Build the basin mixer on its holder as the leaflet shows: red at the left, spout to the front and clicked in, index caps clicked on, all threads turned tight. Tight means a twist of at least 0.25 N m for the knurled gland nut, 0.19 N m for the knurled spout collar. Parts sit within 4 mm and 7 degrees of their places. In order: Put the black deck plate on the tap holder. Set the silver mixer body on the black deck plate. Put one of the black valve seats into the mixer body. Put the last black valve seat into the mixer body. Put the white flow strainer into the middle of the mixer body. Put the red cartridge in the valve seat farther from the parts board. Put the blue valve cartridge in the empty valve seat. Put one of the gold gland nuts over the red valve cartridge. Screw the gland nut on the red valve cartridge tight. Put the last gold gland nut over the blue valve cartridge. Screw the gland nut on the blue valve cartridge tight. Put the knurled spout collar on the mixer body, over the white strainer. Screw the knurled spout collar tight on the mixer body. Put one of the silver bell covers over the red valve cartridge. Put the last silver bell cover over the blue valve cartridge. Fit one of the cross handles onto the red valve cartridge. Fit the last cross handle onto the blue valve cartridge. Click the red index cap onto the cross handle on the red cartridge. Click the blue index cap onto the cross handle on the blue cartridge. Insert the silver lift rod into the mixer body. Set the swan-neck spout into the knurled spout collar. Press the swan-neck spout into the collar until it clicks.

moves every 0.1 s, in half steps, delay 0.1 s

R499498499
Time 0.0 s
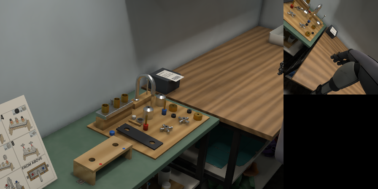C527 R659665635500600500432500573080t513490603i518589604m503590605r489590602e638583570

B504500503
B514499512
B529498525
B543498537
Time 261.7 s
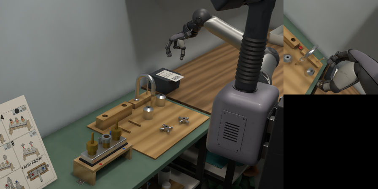C527 R551665672502600496424504565044t513511604i520567605m506568605r492534555e629646628

hold
hold
R502498501
hold
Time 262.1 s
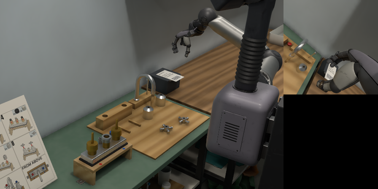C527 R555664676500600500430500572044t513511604i520567605m506568605r492534555e632648627

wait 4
R497498497
hold
hold
hold
R493512502t500495500i500505500m500505500
R484528507i500506500
R475564516
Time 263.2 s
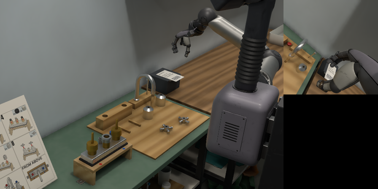C527 R555664676500600500430500572045t513510604i520568605m506569605r492534555e632648627

R465596521
R461622525
R460636527
R460640527
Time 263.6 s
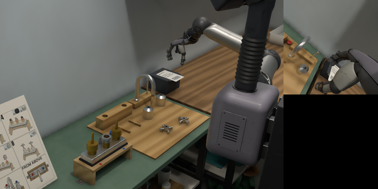C527 R550676680500600499430501572054t513506604i520573605m506573605r492534555e631648628

R457642527
R460640527
R461634525
R470612522
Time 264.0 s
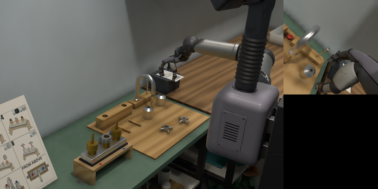C527 R544698684500600499430501572054t512506604i520573605m506573605r492534555e625647630

R477586515
R487552507
R493526502
hold
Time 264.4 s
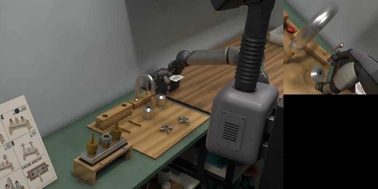C527 R540714687500600499430501572054t513506604i520573605m506573605r492534555e617647633

hold
hold
hold
R500510497503500500500
R501522496
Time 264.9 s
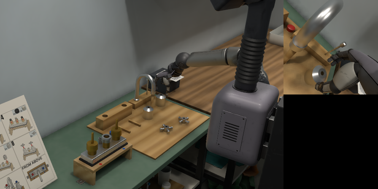C527 R539715688500600500430500572054t513506604i520573605m506573605r492534555e616647633

R503534497
R503538497
R501534498
R501528498
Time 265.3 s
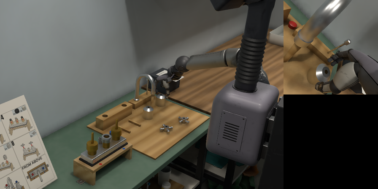C527 R540719687500600501430500572054t513506604i520573605m506573605r492534555e615648633

R500518497
R500508497
hold
hold
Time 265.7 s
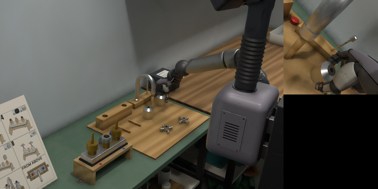C527 R540723687500600501430500572054t513506604i520573605m506573605r492534555e613648633

Rt500506500i500496500m500496500
Rm500495500
Rt500506500i500495500m500495500
Rt500505500i500495500m500495500
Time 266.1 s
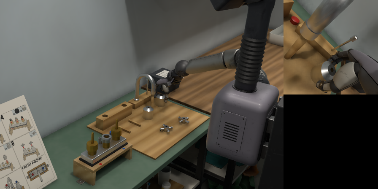C527 R540723687500600501430500572046t513511604i520570605m506569605r492534555e613648633

Rt500504500i500495500m500495500
Rt500504500i500495500m500495500
Rt500499500i500495500m500499500
Rt500503500i499499500m500498499
Rt501509499i499498499m500497498r500500498
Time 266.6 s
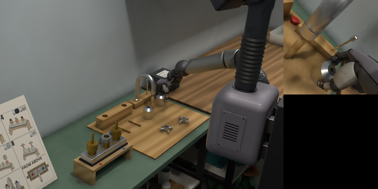C527 R540723687500600501430500572040t513512604i521565606m506565606r492534555e613648633

Rt501514498i499496499m500495498
R498496499t501512498r500500497
R498478499t500512498i500494499m500494499
R500454497r500500498
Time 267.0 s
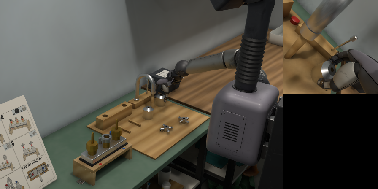C527 R540723687500600501430500572038t513514604i520565605m506565605r492534553e613648633

R500420497500502500500r500500498
R500390497r500500498
R501370496500504500500
R499358494r500500498
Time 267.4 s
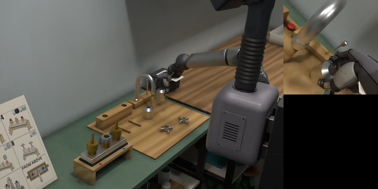C527 R540714687500600501431500572038t512514604i521565605m506565605r492534551e617647633

R498354486500504500500
R497356472500504500500
R493370445500504500500r500501498
R487390417500504500500
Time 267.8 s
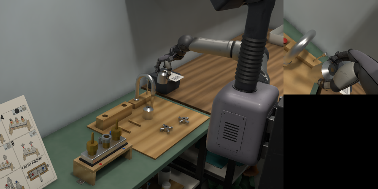C527 R539692686500600501432499574038t512514604i521565605m506565605r492534549e621645631

R481422390500506500500
R475452372
R464476363498506499500t501511499r500501499
R455488361498506499500
